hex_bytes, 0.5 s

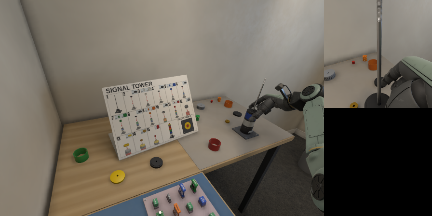R 464 389 670, -51 82 25, 41 -2 91, 80, tips 20 -10 148, 20 125 148, 8 53 88, -13 49 78. Base. Camera 515, 2 50 87, 100 -4 0

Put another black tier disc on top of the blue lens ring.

86380E65B82781E81C6AA8028A580C80079D816800800800800800800800800800
